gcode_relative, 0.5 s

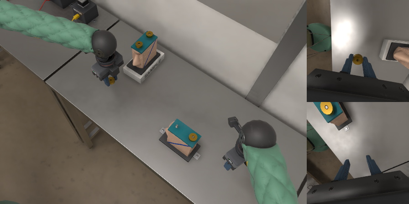R 706 -370 1032, 0 0 -100, 96 -28 0, 50. L 688 170 999, 0 0 -100, 100 -6 0, 28. Camera 331 -326 1879, 38 30 -87, 64 -77 2

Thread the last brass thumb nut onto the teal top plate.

T1 G91 G1 X-0.2 Y-0.1 Z-1.9
T2 G91 G1 X6.6 Y-132.5 Z36.4 A0.1 B-0.1 C4.1 S0.1
